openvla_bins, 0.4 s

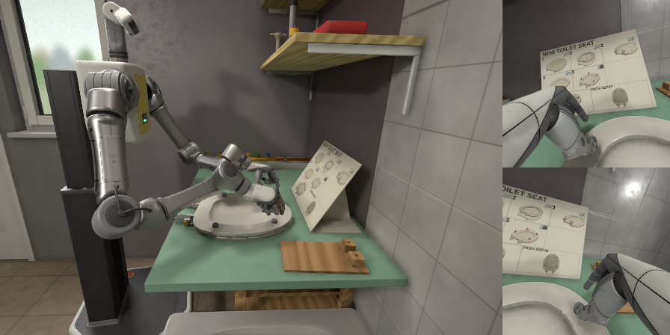R 85 161 917, 33 76 55, 91 -10 -41, 19, tips 15 26 134, 16 76 136, 7 47 80, -11 43 71. L 88 99 1106, 33 94 -5, -92 31 -25, 21, tips 15 -26 134, 16 -77 135, 7 -47 80, -11 -43 71. Base. Camera 1281, 2 -95 -30

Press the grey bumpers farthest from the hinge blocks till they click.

128 128 128 128 128 128 47 128 128 128 128 128 128 128 128 128 128 128 128 129 130 128 129 127 128 51 128 126 128 128 126 128 128 128 128 128 128 128 128 128 128
